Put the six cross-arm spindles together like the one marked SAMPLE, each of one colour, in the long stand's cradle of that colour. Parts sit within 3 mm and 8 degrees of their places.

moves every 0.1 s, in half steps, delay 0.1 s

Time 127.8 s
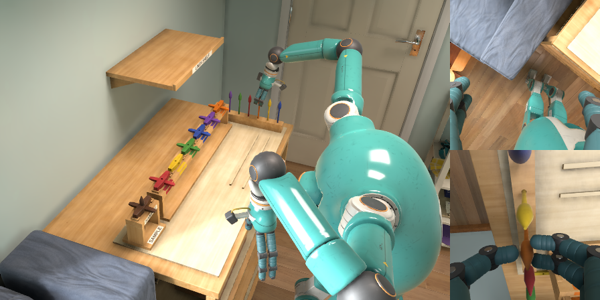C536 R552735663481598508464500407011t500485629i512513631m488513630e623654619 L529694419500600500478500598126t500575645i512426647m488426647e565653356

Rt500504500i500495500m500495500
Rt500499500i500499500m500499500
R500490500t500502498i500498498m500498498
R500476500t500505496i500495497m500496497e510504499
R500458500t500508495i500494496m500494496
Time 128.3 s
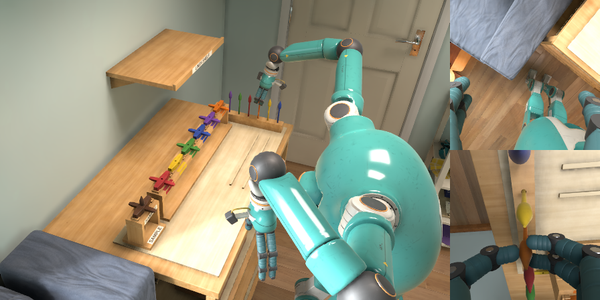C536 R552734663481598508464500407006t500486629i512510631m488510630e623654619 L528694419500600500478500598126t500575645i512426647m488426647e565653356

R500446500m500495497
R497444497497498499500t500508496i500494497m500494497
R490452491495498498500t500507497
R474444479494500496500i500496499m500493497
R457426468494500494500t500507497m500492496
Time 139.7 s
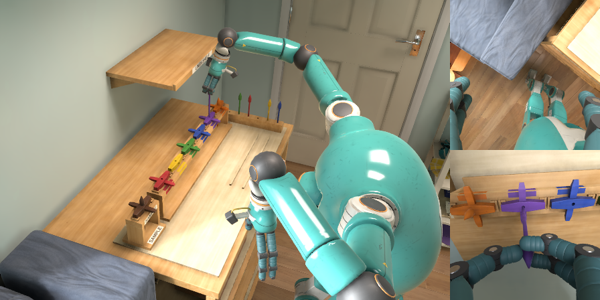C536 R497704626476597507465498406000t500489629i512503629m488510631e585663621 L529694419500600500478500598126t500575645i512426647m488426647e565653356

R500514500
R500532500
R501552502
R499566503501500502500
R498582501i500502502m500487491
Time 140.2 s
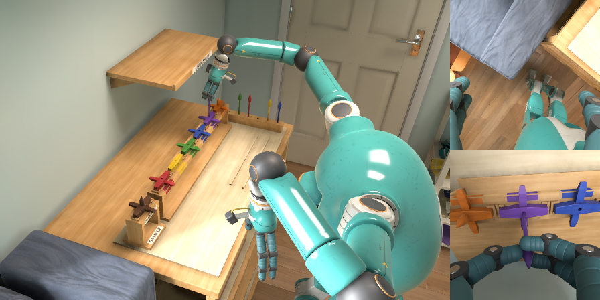C536 R497713626476597507466498406000t500489629i512503629m488510631e585664621 L529694419500600500478500598126t500575645i512426647m488426647e565653356

R500588500t500506496i500503503m500488492
R500572500t500505497m500489493
R500546500
R498520501
R498508501m500488492
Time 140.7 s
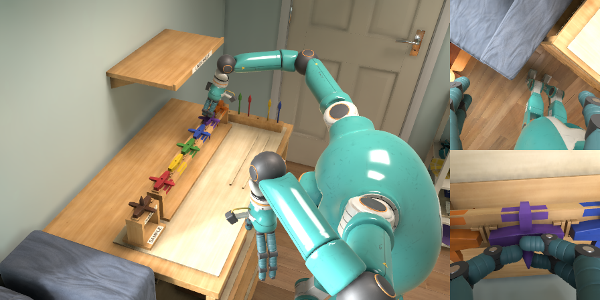C536 R497730626475597507466498406000t500489629i512503629m488510631e586669623 L529694419500600500478500598126t500575645i512426647m488426647e565653356

Rt500506496
R498504501t500507496i500502502m500488492
hold
Rt500503498i500501501m500494496
Rt500499500i500500501m500500501
Rt500498500i500502500m500502500
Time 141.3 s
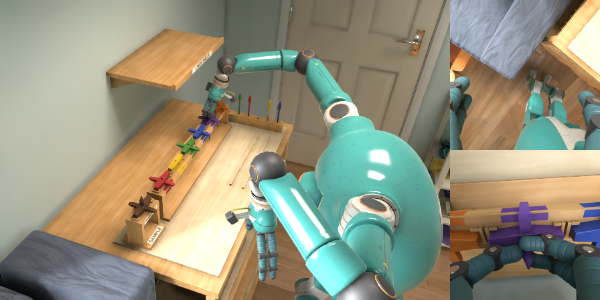C536 R497730626475597507466498406000t500489629i512503629m488510631e587669623 L529694419500600500478500598126t500575645i512426647m488426647e565653356

Rt500497500i500504500m500503500
Rt500496500i500505501m500504500
Rt500492501i500516502m500508500
Rt500493500i500520502m500510499
Rt500495500i500519501m500507499
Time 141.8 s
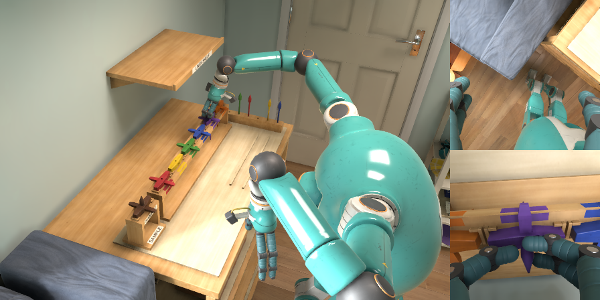C536 R497731626475597507466498406011t500484629i512508629m488516631e586669623 L529694419500600500478500598126t500575645i512426647m488426647e565654356

Ri500508501m500502500
Ri500500501m500499500
R500490500
R500476500i500497500
R503460503
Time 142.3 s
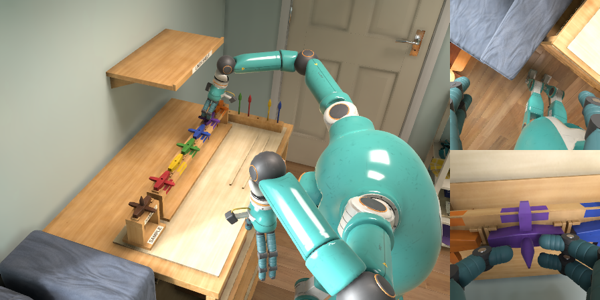C536 R497730626475597507466498406026t500478629i512522631m488521631e586669623 L529694419500600500478500598126t500575645i512426647m488426647e565653356

R509448507501500497500
R524452528501500496500
R545470556
R564488581499502496500
R576498598501502496500
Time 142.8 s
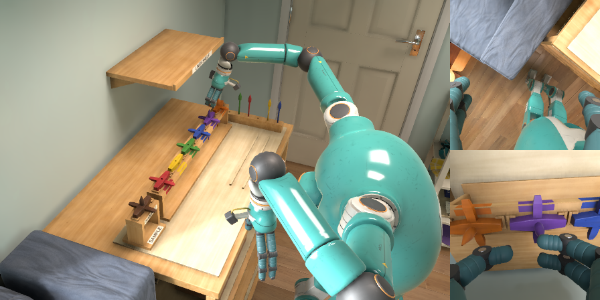C536 R502719632477597507466499406025t500478629i512521631m488521631e591665623 L528694419500600500478500598126t500575645i512426647m488426647e565653356

R578504604
R579508606
R573510600501500497500
R565512590
R549514568
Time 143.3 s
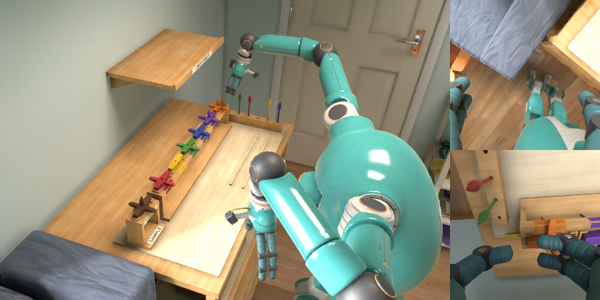C536 R523720660480598507465499406025t500478629i512521631m488521631e603661623 L529694419500600500478500598126t500575645i512426647m488426647e565653356

R532512544
R516508522
hold
hold
hold
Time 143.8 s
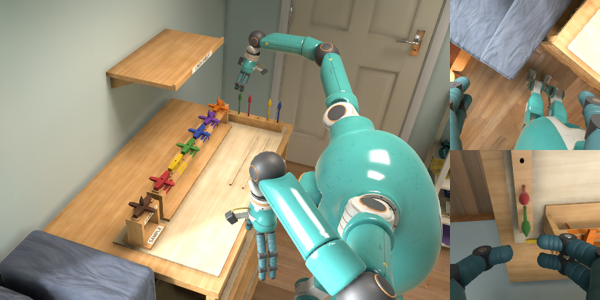C536 R531722670480598507465500406025t500478629i512521631m488521631e604661623 L529694419500600500478500598126t500575645i512426647m488426647e565653356

hold
R500514500
R500528500
R500542500
R499546503500502500500t500503500i500496500m500496500
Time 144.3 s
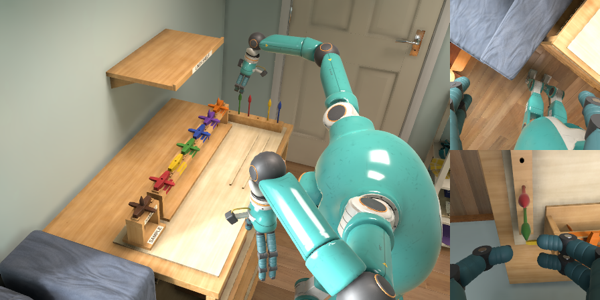C536 R531725670480598507465500406025t500478629i512521631m488521631e604662623 L529694419500600500478500598126t500575645i512426647m488426647e565653356

R501542502t500504500i500495500m500495500
R500532500t500504500i500495500m500495500
R500520500t500503500i500495500m500495500
Rt500503500i500495500m500495500
Rt500503500i500495500m500495500
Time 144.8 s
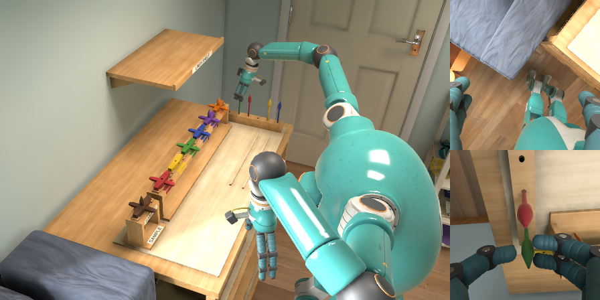C536 R531735671480598507464500407016t500483629i512515631m488515631e603664624 L529694419500600500478500598126t500575645i512426647m488426647e565653356

Rt500504500i500495500m500495500
Rt500504500i500495500m500495500
Rt500501500i500495500m500495500
R500490500t500501499i500498499m500498499
R500476500t500505496i500496497m500497497
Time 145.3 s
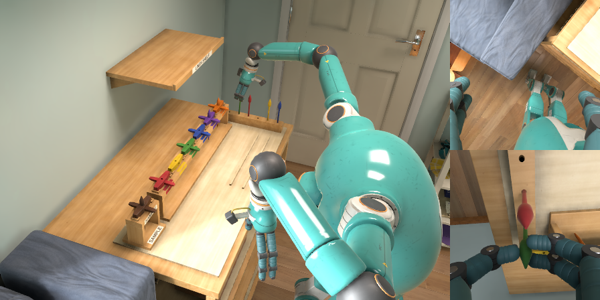C536 R531735671480598507464500407006t500486630i512509632m488509631e603664624 L529694419500600500478500598126t500575645i512426647m488426647e565653356

R500458500t500508495i500495496m500495496
R502446499t500508495
R500448494499500498500t500509496i500493497m500494497
R499462484t500508496
R493464462499498498500m500493497
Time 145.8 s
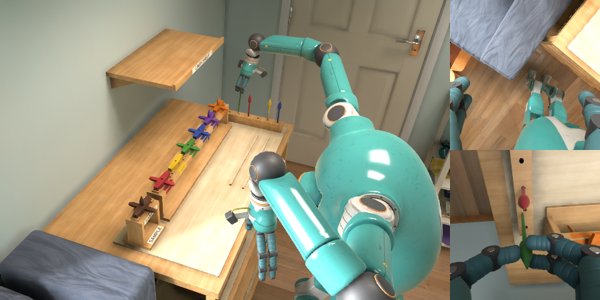C536 R531724670481598507464500407003t500488628i512508630m488509630e604661623 L529694419500600500478500598126t500575645i512426647m488426647e565653356

R488452436497498497500t500504498i500497499m500494497
R483442413497500497500
R477440396497500497500
R468442388497500497500
R461448387494500496500t500506497i500497498m500493496
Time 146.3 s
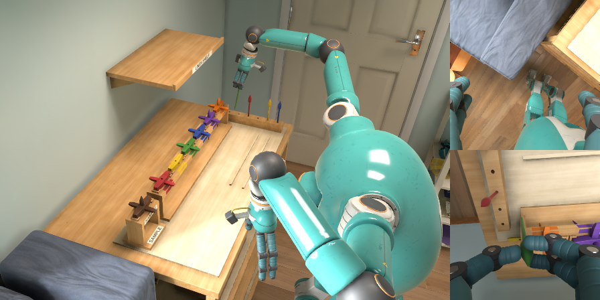C536 R527711651483598506465499406002t500488629i512506630m488509631e608657622 L529694419500600500478500598126t500575645i512426647m488426647e565653356

R452456387i500496498m500492496
R447462389497500497500t500507496m500492495e441510501
R441468389497500497500t500505497i500497498m500493496e427512498
R434472388495498498500i500498499e412510490
R429486391494498496500m500494496
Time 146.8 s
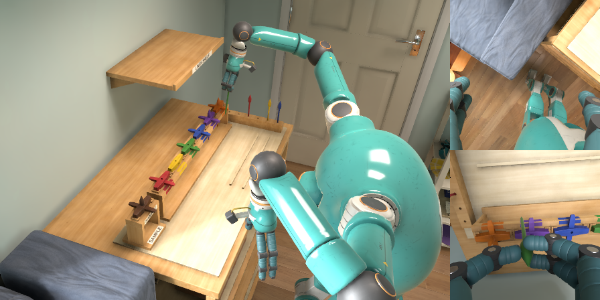C536 R514698620485599504464498407002t500488629i512506630m488509631e595660622 L529694420500600500478500598126t500575645i512426647m488426647e565653356

R424488397497500497500
R418500399497500497500
R412508406497500497500
R412514416497500497500
R421520430
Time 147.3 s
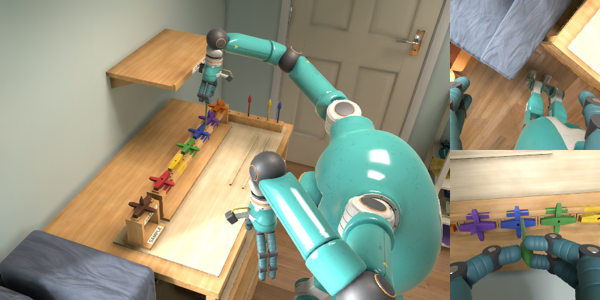C536 R493697592489599500465496407002t500488629i512506630m488509631e566664614 L529694419500600500478500598126t500575645i512426647m488426647e565653356

R439518451497500499500m500493496
R459514472t500504498
R479506488
hold
hold
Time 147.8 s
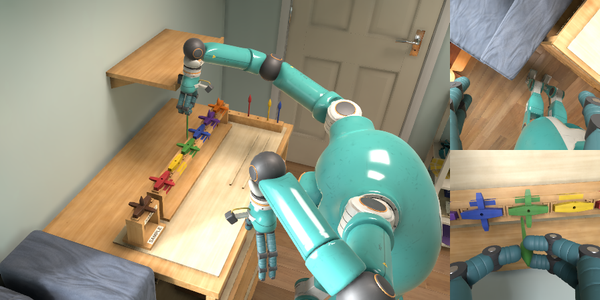C536 R478701580490600498464495407002t500488629i512506630m488509631e551666603 L528694419500600500478500598126t500575645i512426647m488426647e565653356

R501502502
hold
hold
hold
R500502500
hold
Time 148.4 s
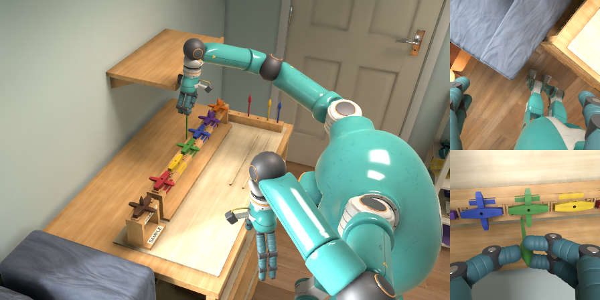C536 R478701580490599498464495407002t500488629i512506630m488509631e551666603 L529694419500600500478500598126t500575645i512426647m488426647e565653356

hold
hold
R501498491497500499500
R505498483
R505498479499500498500
R505500479499500496500
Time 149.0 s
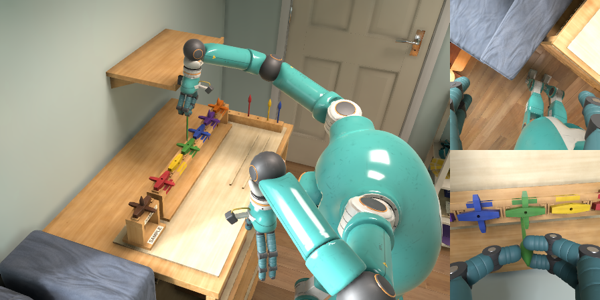C536 R478701578491600498464494407002t500488629i512506630m488509631e551666603 L529694419500600500478500598126t500575645i512426647m488426647e565653356

R502504487
R501510496
R500516500
R501516502
R501510502
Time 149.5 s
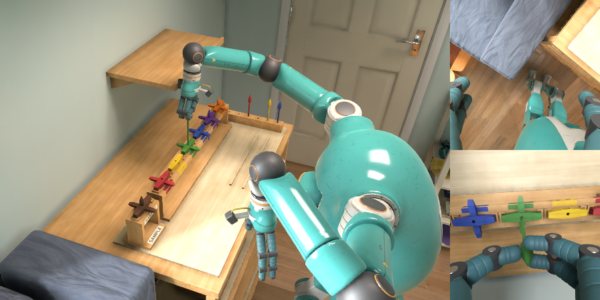C536 R479703576492600497464494407002t500488629i512506630m488509631e550667603 L529694419500600500478500598126t500575645i512426647m488426647e565653356

Ri500499500m500493495
hold
hold
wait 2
R499500498
R499498498
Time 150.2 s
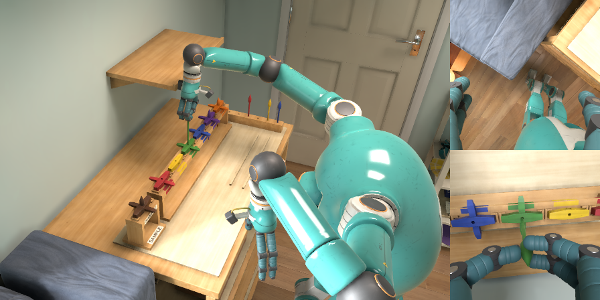C536 R479704576492600497464494407003t500488629i512507630m488509631e551667603 L529694419500600500478500598126t500575645i512426647m488426647e565653356

hold
hold
hold
R500514500
R500532500
R501552502
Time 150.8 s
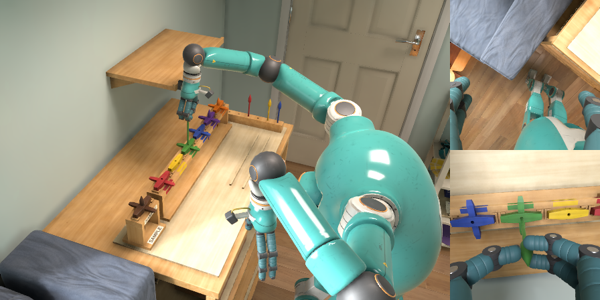C536 R479705576492600497464494407003t500488629i512507630m488509631e551668603 L529694419500600500478500598126t500575645i512426647m488426647e565653356

R500568500
R500584500
R500588500
R500570500
R500544500
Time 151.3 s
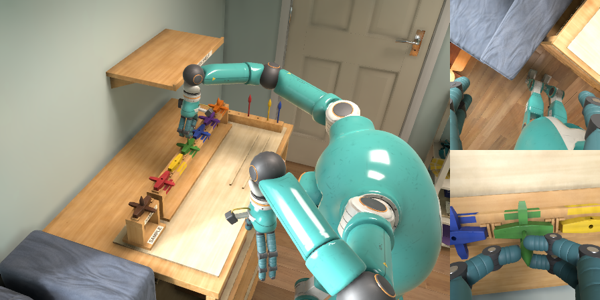C536 R479726576492600497464494407003t500488629i512507630m488509631e552678606 L529694419500600500478500598126t500575645i512426647m488426647e565653356

R500520500
hold
hold
R500500500m500492494
Rt500503499m500494496
Rt500501500i500499500m500498499
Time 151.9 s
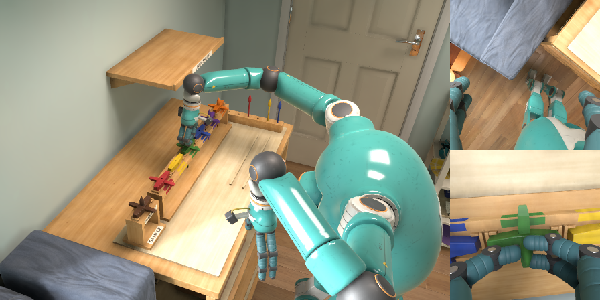C536 R479730576492600497465494407003t500488629i512507630m488509631e552679606 L529694419500600500478500598126t500575645i512426647m488426647e565653356

Rt500499500i500501500m500501500
Rt500498500i500502500m500502500
Rt500497500i500504500m500503500
Rt500496500i500505500m500504500
Rt500491500i500514500m500511500
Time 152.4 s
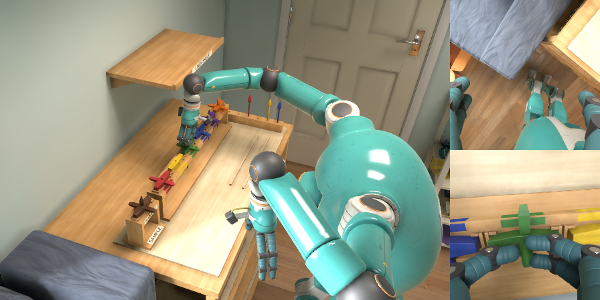C536 R479730576492600497465494407008t500485630i512509630m488511631e552679606 L529694419500600500478500598126t500575645i512426647m488426647e565653356

Rt500494500i500511500m500509500
hold
Ri500502500m500502500
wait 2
R500498500
R500488500
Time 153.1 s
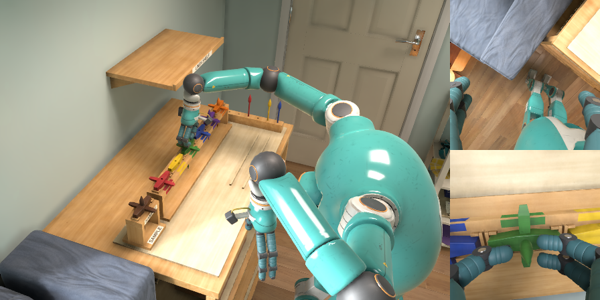C536 R479730576492600497465494407025t500478630i512520630m488521631e552679606 L529694419500600500478500598126t500575645i512426647m488426647e565653356

R500474500
R506458504
R518450511501500502500
R544452529504500505500e545468531
R570458550504500505500e574468548
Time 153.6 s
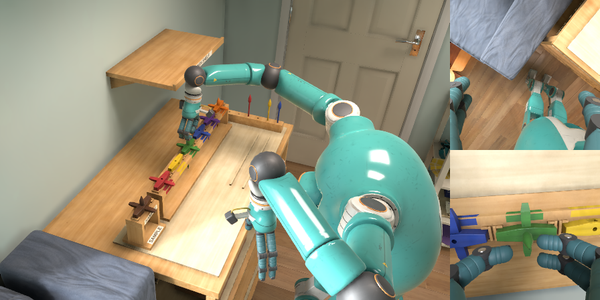C536 R481722577491600497465494407025t500478630i512520630m488521631e554675607 L528694419500600500478500598126t500575645i512426647m488426647e565653356

R588468565503500503500e595470554
R598480574503500503500e611468551
R597486579503500503500
R598492580503500503500
R598500580503500501500
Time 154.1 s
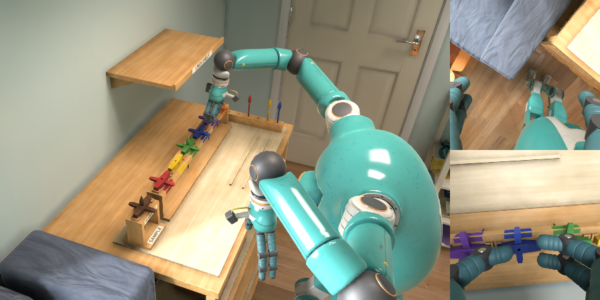C536 R504714595487599501465496407025t500478630i512520630m488521631e581666620 L529694419500600500478500598126t500575645i512426647m488426647e565653356

R596500581503500501500
R596504581503500501500
R596506581503500503500
R596508583e606458470
R595508584501500502500
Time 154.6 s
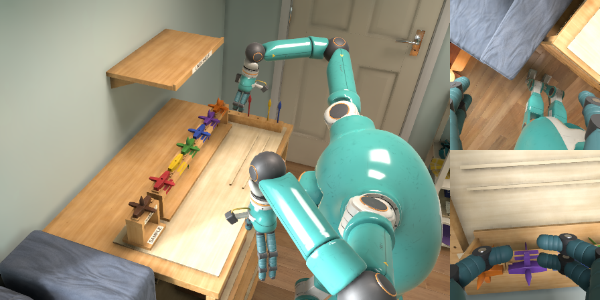C536 R533715619484599504465498406025t500478630i512520630m488521631e620651618 L529694419500600500478500598126t500575645i512426647m488426647e565653356

R592512582501500504500
R595512584503502503500
R595516584504500501500e561488468
R592516582503500501500e551498476
R583518575503500501500e540500480
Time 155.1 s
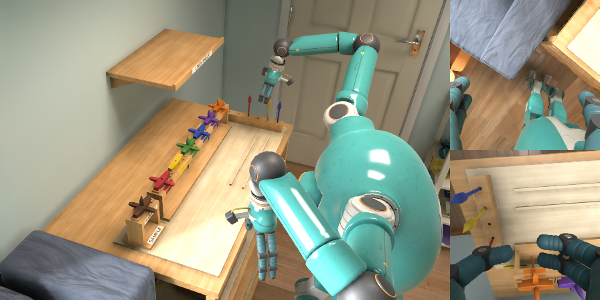C536 R556718639482598505465499406025t500478630i512520630m488521631e636646610 L529694419500600500478500598126t500575645i512426647m488426647e565653356

R570518562503500501500e529502486
R549516544503500501500
R528510526503500501500
R513506512
hold
